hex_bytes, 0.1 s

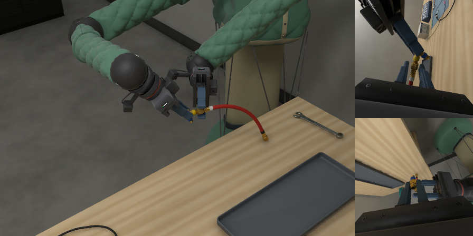R -12 671 916, 62 76 20, -31 0 95, 15. L 30 675 931, -3 10 -99, -3 99 10, 26. Camera 1663, -3 60 80, 100 5 0

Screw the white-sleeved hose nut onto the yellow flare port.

8007FB803800800800FFC7FD802805800800800C12
